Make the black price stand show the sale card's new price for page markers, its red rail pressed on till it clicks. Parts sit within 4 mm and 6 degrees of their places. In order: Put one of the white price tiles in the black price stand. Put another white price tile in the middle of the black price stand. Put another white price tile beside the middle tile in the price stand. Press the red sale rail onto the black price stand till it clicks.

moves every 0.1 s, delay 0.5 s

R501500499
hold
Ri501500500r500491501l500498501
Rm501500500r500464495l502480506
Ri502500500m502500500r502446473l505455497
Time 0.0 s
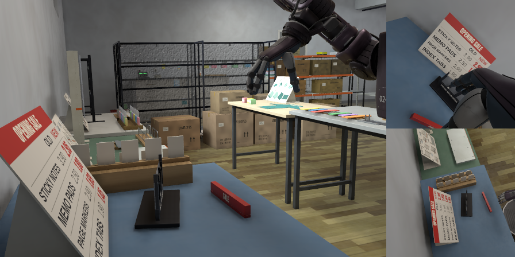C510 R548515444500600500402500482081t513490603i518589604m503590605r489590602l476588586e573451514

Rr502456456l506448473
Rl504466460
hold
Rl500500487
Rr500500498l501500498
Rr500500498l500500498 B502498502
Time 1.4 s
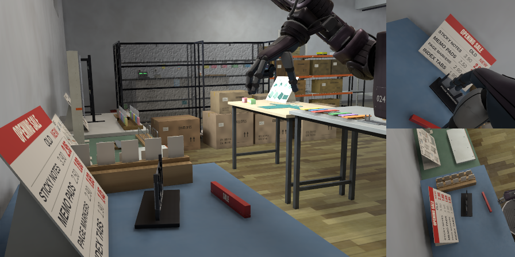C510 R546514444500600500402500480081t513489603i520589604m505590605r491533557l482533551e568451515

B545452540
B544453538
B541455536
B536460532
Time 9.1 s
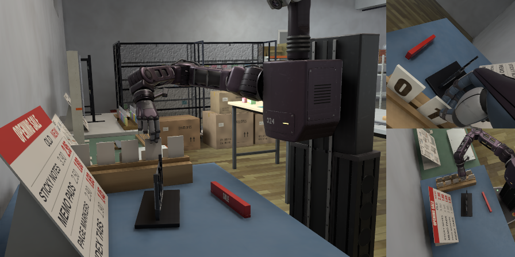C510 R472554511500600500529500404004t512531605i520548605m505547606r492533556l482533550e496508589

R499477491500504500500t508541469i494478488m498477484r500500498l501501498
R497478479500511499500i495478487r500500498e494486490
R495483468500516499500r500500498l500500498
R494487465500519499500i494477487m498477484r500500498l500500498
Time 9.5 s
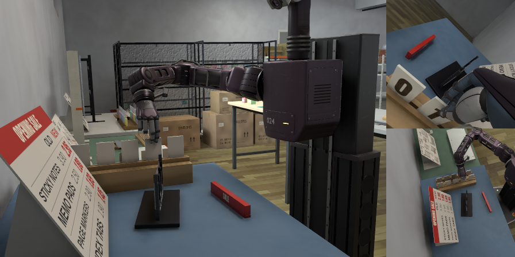C510 R472554511500600500529500404000t512534604i521545605m506545606r492533555l482533549e496508589

R494490465499519499500
R495491466498520499500r500500498l500500498
R496492467498520499500
R497493467498520499500e493481477
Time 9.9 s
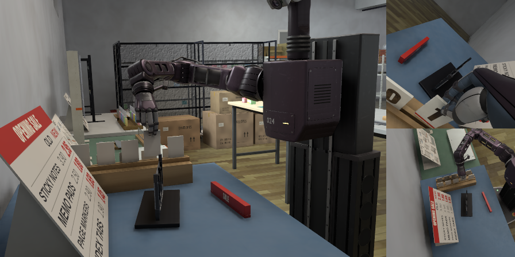C510 R471547507501600499523499403000t513535604i520545605m505545605r492533552l482534547e495505587

R498493468499520500500r500501498l500501499
R499493470499520500500
R500493471499520500500
R500494472498519499500
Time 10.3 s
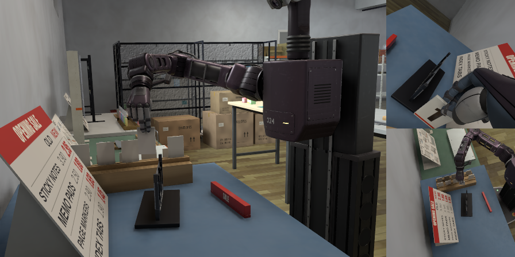C510 R469543493502600499496499400000t513535604i520545605m505545605r492533550l482534545e490499579

R501495472498520499500
R502495474498520500500e500481472
R503494475498520500500e502480471
R504495477498520500500
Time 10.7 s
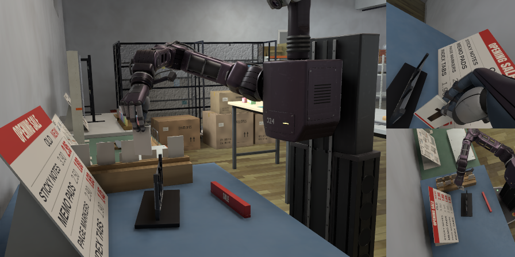C510 R468540479502600496466497406000t513535604i520545605m505545605r492534548l482535543e487489566

R505495478498520500500
R506495478498520500500
R507495479498520501500
R509496481499519501500
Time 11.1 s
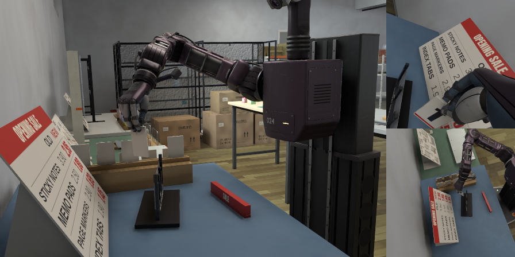C510 R468538469502600494444496417000t513535604i520545605m505545605r492534548l482535543e487484557

R510497483499520501500
R511498484498520501500e510488469
R512498485498520501500
R513498486499520501500
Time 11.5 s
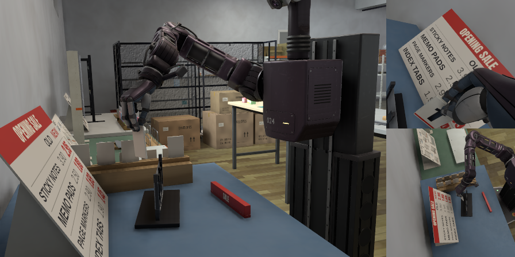C510 R469536460500600491423494436000t513535604i520545605m505545605r492534548l482535543e488478545

R515500488499519500500
R516502489499518500500
R515504491499516501500e512495473
R511507494499513501500t507540470r500501499l500501499e512495477
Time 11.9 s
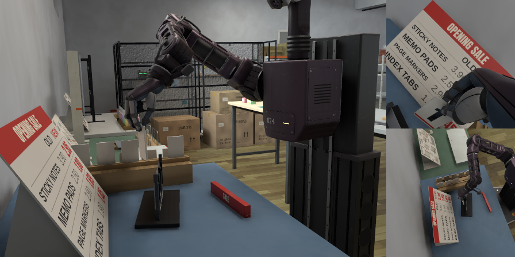C510 R472535453496599489409492459000t513535604i520545605m505545605r492534548l482535543e491473532

R507507497500508501500e509496485
R504504499500503500500
hold
R501499500
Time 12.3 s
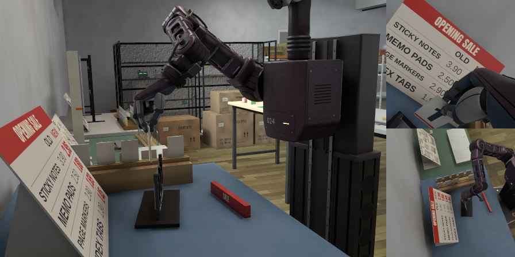C510 R478535448493599489401491486000t513535604i520545605m505545605r492534548l482535543e496471520

hold
hold
R501502500499499500500
R501504501
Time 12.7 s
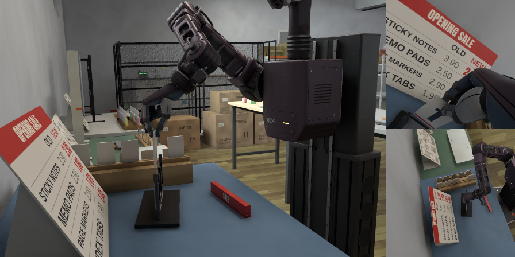C510 R481537446491599489400490498000t512535604i520545605m505545605r492535547l481536542e499469513

R501506501499499500500
R501506500
R501506500
R501506500
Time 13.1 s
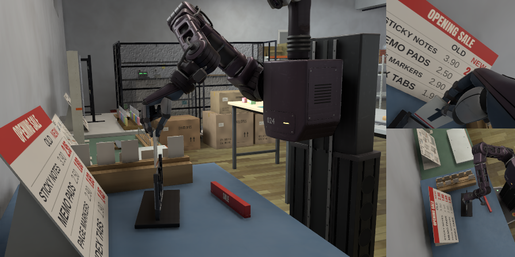C510 R481537446491599489400491498000t512535604i520545605m505545605r492535547l481536542e499469514

R501506499
R501505498
R501505498
R501505499
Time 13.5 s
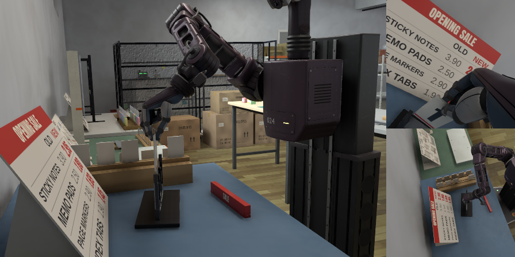C510 R481540447491599488400491497000t512535604i520545605m505545605r492535547l481536542e498470514

R501505499
R502504500
R502503501
R501502501
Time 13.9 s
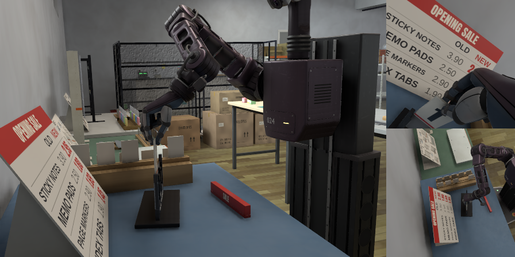C510 R480542446491599488400491497000t512535604i520545605m505545605r492535547l481536542e498472513

R501503501
R501503499501500500500
R501504497503500500500
R501504495504500500500
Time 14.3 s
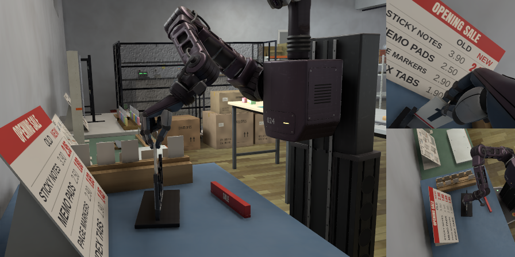C510 R481544446491599488400491497000t512535604i520545605m505545605r492535547l481536542e497473512

R501503496504500500500
hold
hold
hold
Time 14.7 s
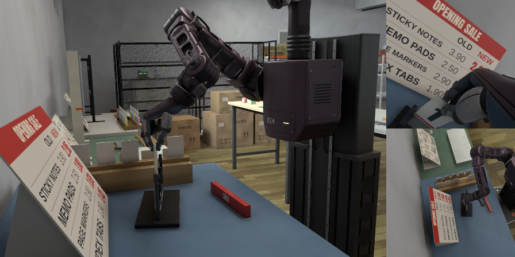C510 R481546446491599489400491497000t512535604i520545605m505545605r492535547l481536542e497473512

hold
R502506497503500501500t506540471i494477486r499501500
R503514496505500502500e505506483
R502523496505500502500e503511482
